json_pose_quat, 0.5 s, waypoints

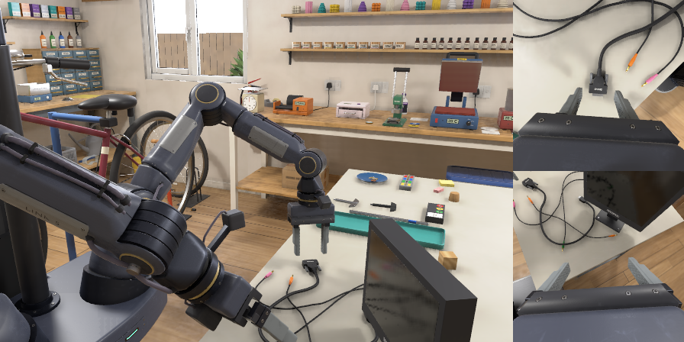R 509 -9 964, 37 52 -77, 91 -35 21, 110. L 416 456 849, 7 -11 -99, -80 -60 1, 60. Camera 750 -471 1358, -45 84 -29, 88 47 0
{"right": {"position": [0.509, -0.009, 0.964], "rotation": [0.103, -0.756, -0.559, -0.324], "gripper": 0.110}, "left": {"position": [0.416, 0.456, 0.849], "rotation": [0.031, 0.893, -0.446, 0.056], "gripper": 0.060}}

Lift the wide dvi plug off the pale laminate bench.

{"left": {"position": [0.417, 0.457, 0.820], "rotation": [0.030, 0.894, -0.442, 0.062]}}
